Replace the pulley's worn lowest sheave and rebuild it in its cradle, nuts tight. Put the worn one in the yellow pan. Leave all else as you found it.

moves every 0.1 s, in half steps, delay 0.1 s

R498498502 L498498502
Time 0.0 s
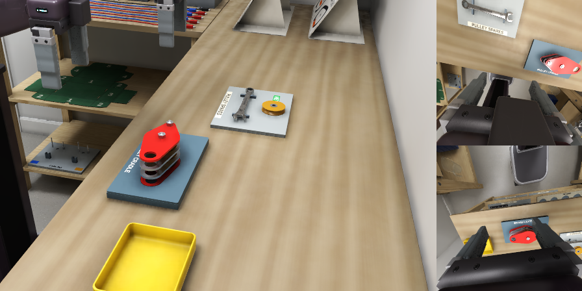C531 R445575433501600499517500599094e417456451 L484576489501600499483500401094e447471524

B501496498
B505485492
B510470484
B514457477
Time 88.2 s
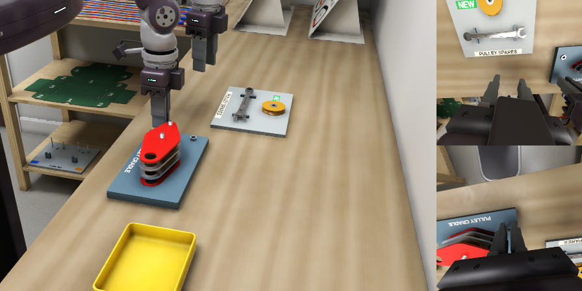C531 R479616467500600499530501595012e448497454 L500598505500600500455500411040e471477509

R498516500500604500500
R498510500500588500500
R498506498500568500500
R498504498500538500500
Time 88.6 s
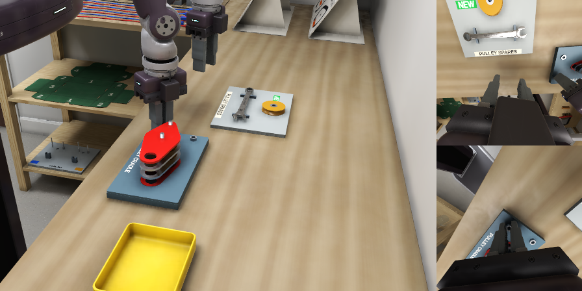C531 R480619467500600500584500554012e449500454 L500598505500600500455500411040e471477509

R498504500
R498506500
R496506500
hold
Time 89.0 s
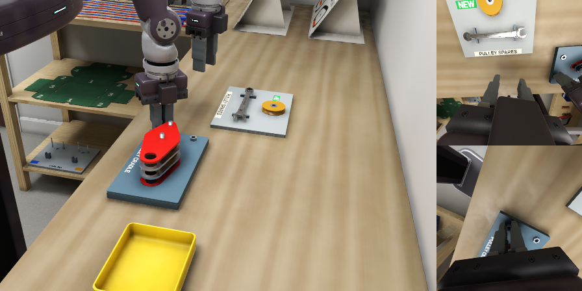C531 R480621467499600500590501544012e450502454 L500598505500600500455500411040e471477509

hold
R498498498500500498540
R498498498500500498540
R498498500500500500540
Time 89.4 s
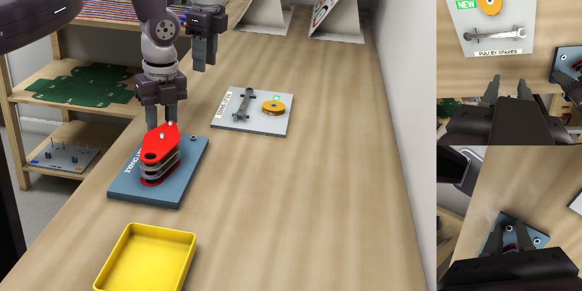C531 R480621467500600500590500545045e450502454 L500598505500600500455500411040e471477509

R496498500500500500532
hold
hold
hold
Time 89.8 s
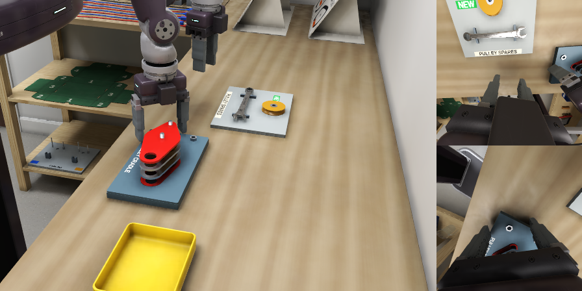C531 R479621467500600500590500545084e450502454 L500598505500600500455500411040e471477509

R498498498
R498496498
R498490500
R498482500
R498472500
R498462500500502500500
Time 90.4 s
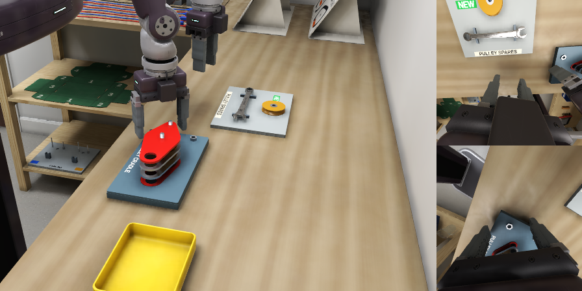C531 R480619467500600500590500545084e449500454 L500598505500600500455500411040e471477509

R498448500508512501500
R498438500516524502500
R499432490518530502500
R501436474518530504500
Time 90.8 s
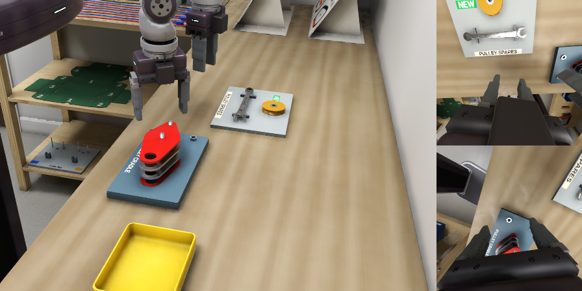C531 R480607467500600507594498534084e446492451 L500598505500600500455500411040e471477509

R502462450520530504500
R505490430520530502500
R505504424518530502500
R505504426518530502500
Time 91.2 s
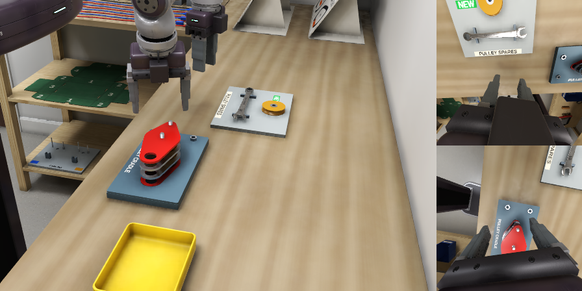C531 R481601455501598521599497512084e445485439 L500598505500600500455500411040e471477509

R506502436518530502500
R504502450518530502500
R502500464518530502500
R503500478518528502500
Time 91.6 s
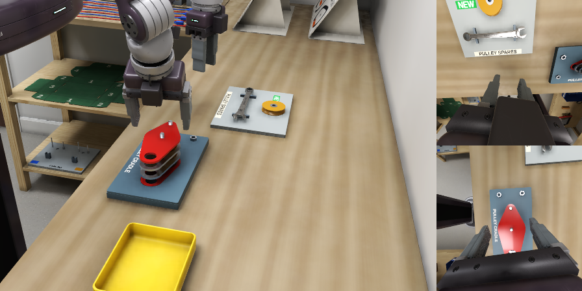C531 R483602443505594534599499489084e445487426 L500598505500600500455500411040e471477509

R501500490510518499500
hold
R496498500500500500500
hold
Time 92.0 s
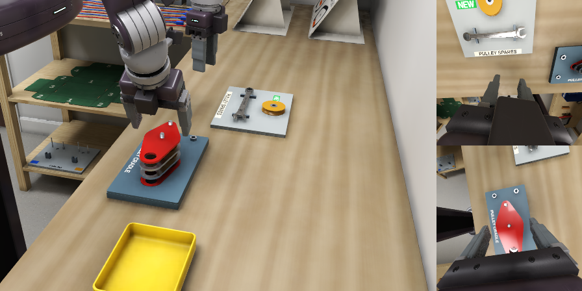C531 R483602441509591539598500478084e444489421 L500598505500600500455500411040e471477509

hold
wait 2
R496512500
R496524498
R496534498500502500500
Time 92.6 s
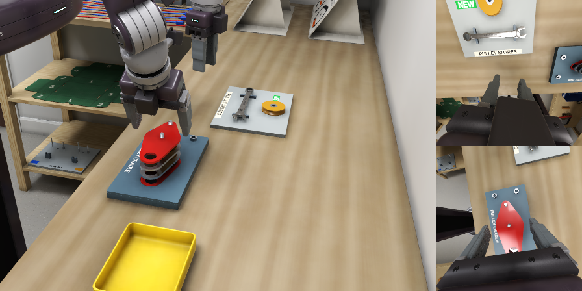C531 R483603441509591539598500478084e444489421 L500598505500600500455500411040e471477509

R497540496
R496544498
R498540500
R498534500
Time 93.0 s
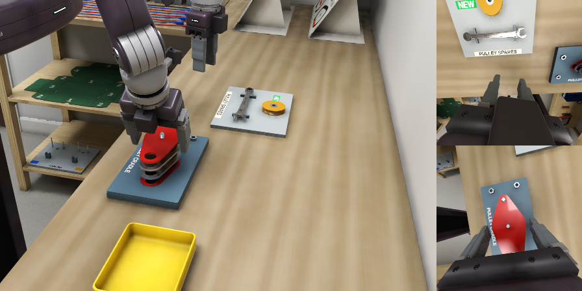C531 R483612440508591539597501478084e447496420 L500598505500600500455500411040e471477509

R496528500
R498522500
R498516500
hold
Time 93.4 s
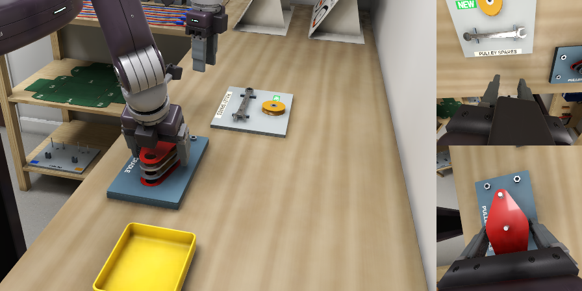C531 R483618440509591539597500478084e449502420 L500598505500600500455500411040e471477509

hold
R498498500
hold
R498498500500500500460
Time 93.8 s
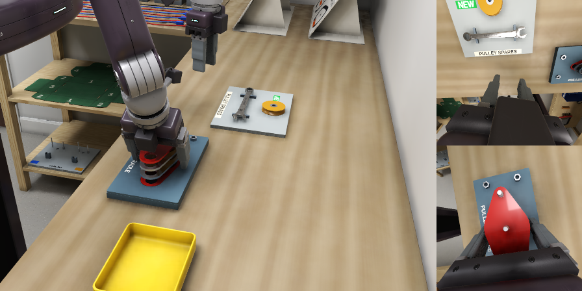C531 R483619440509591539597500478084e449503420 L500598505500600500455500411040e471477509

R498498500500500500460
R498498500500500500460
R498500500500500500490
R498500500500500500490
R498500500500500500490
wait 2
